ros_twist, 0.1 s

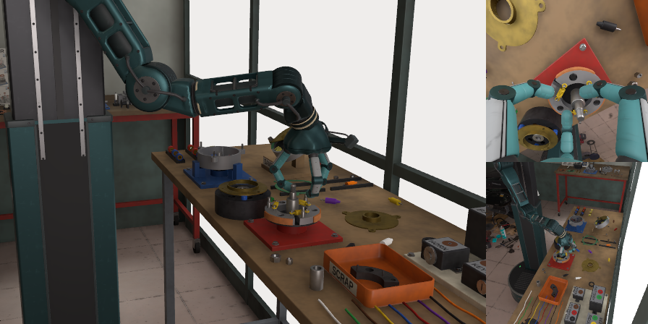R 269 452 85, 0 1 -100, 34 -94 0, 44, tips 0 -30 136, 26 15 137, -26 15 136. Base. Camera 1342 -159 480, -89 38 -26, 39 92 2

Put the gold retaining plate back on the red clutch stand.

twist: {linear: {x: -0.036, y: -0.128, z: 0.110}, angular: {x: 0.00, y: 0.00, z: 0.00}}
gripper: {position: 0.044}
thumb: {thumb_x: 0.000, thumb_y: 0.000, thumb_z: 0.000}
index: {index_x: 0.000, index_y: 0.000, index_z: 0.000}
middle: {middle_x: 0.000, middle_y: 0.000, middle_z: 0.000}
cmd_vel: {linear: {x: 0.000, y: 0.000}, angular: {z: 0.00}}
